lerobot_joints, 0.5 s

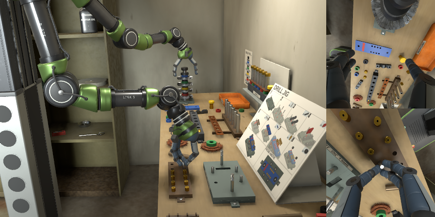R joints -13 1 84 -29 -59 -128, 510 -165 40, -4 2 -100, -87 50 5, 0, tips 0 -7 145, 12 12 148, -12 5 145. L joints 43 40 55 25 -63 138, 599 652 211, 0 0 -100, 99 12 0, 115, tips 0 67 146, 12 -65 147, -12 -65 147. Torso joints 816. Base. Camera 424 -1134 531, 2 96 -29, 100 -3 -4
{"right_j1.pos": -12.8, "right_j2.pos": 1.3, "right_j3.pos": 83.8, "right_j4.pos": -28.6, "right_j5.pos": -59.2, "right_j6.pos": -128.1, "right_grip.pos": 0, "right_thumb_x.pos": 0.0, "right_thumb_y.pos": -7.0, "right_thumb_z.pos": 145.3, "right_index_x.pos": 11.5, "right_index_y.pos": 12.2, "right_index_z.pos": 147.7, "right_middle_x.pos": -11.5, "right_middle_y.pos": 5.0, "right_middle_z.pos": 145.3, "left_j1.pos": 43.4, "left_j2.pos": 39.7, "left_j3.pos": 55.4, "left_j4.pos": 25.5, "left_j5.pos": -63.2, "left_j6.pos": 138.4, "left_grip.pos": 91, "left_thumb_x.pos": 0.0, "left_thumb_y.pos": 66.8, "left_thumb_z.pos": 145.6, "left_index_x.pos": 11.5, "left_index_y.pos": -65.0, "left_index_z.pos": 146.6, "left_middle_x.pos": -11.5, "left_middle_y.pos": -65.0, "left_middle_z.pos": 146.6, "t1.pos": 816.0, "forward.pos": 0.0, "left.pos": 0.0, "turn_left.pos": 0.0}

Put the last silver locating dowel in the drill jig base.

{"right_j1.pos": -6.9, "right_j2.pos": 2.6, "right_j3.pos": 88.7, "right_j4.pos": -27.1, "right_j5.pos": -59.3, "right_j6.pos": -135.9, "right_grip.pos": 0, "right_thumb_x.pos": 0.0, "right_thumb_y.pos": -1.7, "right_thumb_z.pos": 143.3, "right_index_x.pos": 11.5, "right_index_y.pos": 2.7, "right_index_z.pos": 144.2, "right_middle_x.pos": -11.5, "right_middle_y.pos": 3.9, "right_middle_z.pos": 144.7, "left_j1.pos": 43.4, "left_j2.pos": 39.6, "left_j3.pos": 55.4, "left_j4.pos": 25.4, "left_j5.pos": -63.1, "left_j6.pos": 138.5, "left_grip.pos": 91, "left_thumb_x.pos": 0.0, "left_thumb_y.pos": 66.8, "left_thumb_z.pos": 145.5, "left_index_x.pos": 11.5, "left_index_y.pos": -65.9, "left_index_z.pos": 146.3, "left_middle_x.pos": -11.5, "left_middle_y.pos": -65.9, "left_middle_z.pos": 146.3, "t1.pos": 816.0, "forward.pos": 0.0, "left.pos": 0.0, "turn_left.pos": 0.0}
